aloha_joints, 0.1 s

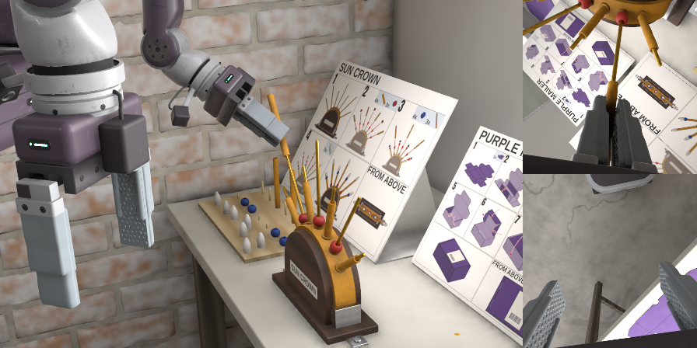R joints -17 20 18 126 0 16 17, 333 -104 1074, 0 0 -100, 0 100 0, 94. L joints 88 41 40 104 -77 -53 43, 247 489 995, 78 9 -62, -54 60 -59, 10. Torso joints 873. Base. Camera 653 -516 1317, -37 86 -34, 92 38 -5
[1.527, 0.715, 0.699, 1.811, -1.347, -0.924, 0.751, 0.11, -0.296, 0.350, 0.314, 2.206, 0.002, 0.273, 0.293, 1.00, 0.873, 0.000, 0.000, 0.000]

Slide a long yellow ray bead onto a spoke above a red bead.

[1.486, 0.762, 0.741, 1.776, -1.267, -0.942, 0.687, 0.08, -0.296, 0.350, 0.314, 2.206, 0.002, 0.273, 0.294, 1.00, 0.873, 0.000, 0.000, 0.000]
